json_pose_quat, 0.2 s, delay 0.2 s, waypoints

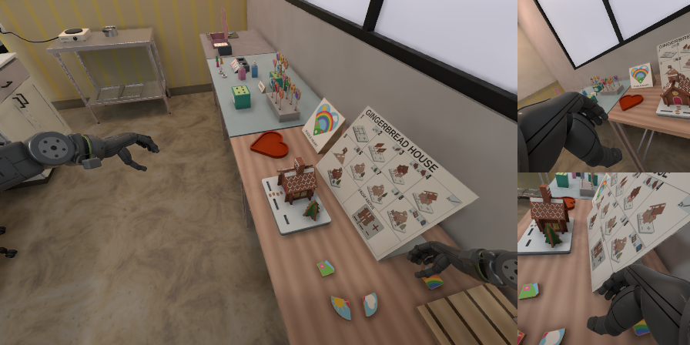R 383 -371 135, -16 50 -85, 95 -16 -27, 36, tips 12 15 105, 18 63 106, 3 64 105, -11 64 102, -23 65 92. L 541 341 301, 22 -38 -90, -91 25 -32, 45, tips 12 -10 104, 18 -68 106, 4 -68 105, -10 -69 102, -23 -70 92. Base. Camera 133 7 704, 69 6 -72, 9 -100 0
{"right": {"position": [0.383, -0.371, 0.135], "rotation": [0.256, -0.754, -0.597, -0.095], "gripper": 0.036, "thumb": [0.012, 0.015, 0.105], "index": [0.018, 0.063, 0.106], "middle": [0.003, 0.064, 0.105], "ring": [-0.011, 0.064, 0.102], "little": [-0.023, 0.065, 0.092]}, "left": {"position": [0.541, 0.341, 0.301], "rotation": [0.023, 0.569, -0.792, 0.221], "gripper": 0.045, "thumb": [0.012, -0.010, 0.104], "index": [0.018, -0.068, 0.106], "middle": [0.004, -0.068, 0.105], "ring": [-0.010, -0.069, 0.102], "little": [-0.023, -0.070, 0.092]}, "base": [0.000, 0.000, 0.000]}

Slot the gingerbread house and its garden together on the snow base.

{"right": {"position": [0.318, -0.427, 0.135], "rotation": [0.258, -0.796, -0.534, -0.116], "index": [0.018, 0.064, 0.105]}, "left": {"rotation": [0.024, 0.568, -0.792, 0.221], "gripper": 0.044, "thumb": [0.013, -0.010, 0.104], "index": [0.018, -0.067, 0.105], "middle": [0.004, -0.067, 0.105], "ring": [-0.011, -0.068, 0.102], "little": [-0.023, -0.070, 0.091]}}
